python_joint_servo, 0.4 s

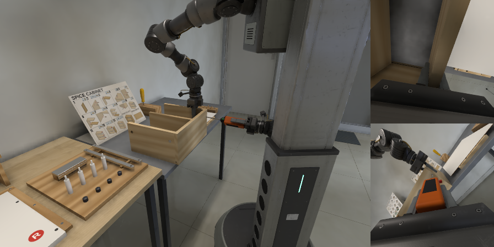R joints 8 2 -111 60 53 17 -105, 214 165 853, 48 88 1, 64 -34 -69, 42. L joints 60 55 -114 109 -47 -31 18, 326 369 844, 0 1 -100, 88 -47 0, 16. Torso joints 917. Base. Camera -754 423 1279, 92 0 -40, -1 -100 -3
right.servo_j([0.145, 0.033, -1.942, 1.049, 0.927, 0.298, -1.828])
right.gripper.move(0.042)
left.servo_j([1.052, 0.953, -1.988, 1.896, -0.824, -0.534, 0.307])
left.gripper.move(0.016)
torso.move(0.917)
base.move(0.000, 0.000, 0.000)

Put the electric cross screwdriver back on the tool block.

right.servo_j([0.145, 0.137, -1.974, 1.195, 0.943, 0.275, -1.858])
right.gripper.move(0.032)
left.servo_j([1.042, 0.950, -1.990, 1.898, -0.809, -0.540, 0.296])
left.gripper.move(0.038)
